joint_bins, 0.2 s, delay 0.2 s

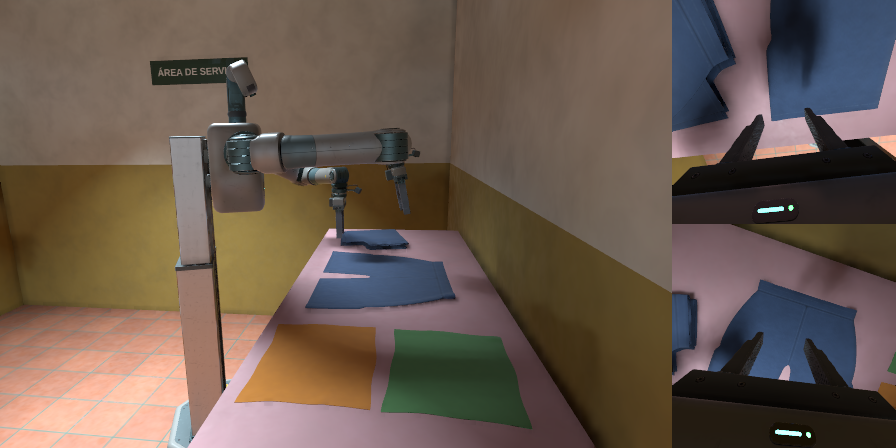R joints 93 22 -90 97 -99 90 -93, 656 -67 1076, 20 -5 -98, -21 -98 1, 76. L joints 60 49 -73 126 -110 96 -126, 472 228 924, 0 0 -100, -33 -94 0, 76. Torso joints 791. Base. Camera 54 -1541 1371, 21 95 -22, 97 -22 -2

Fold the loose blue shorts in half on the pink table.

121 117 124 106 119 119 125 128 127 128 127 127 127 127 127 128 128 128 128 128
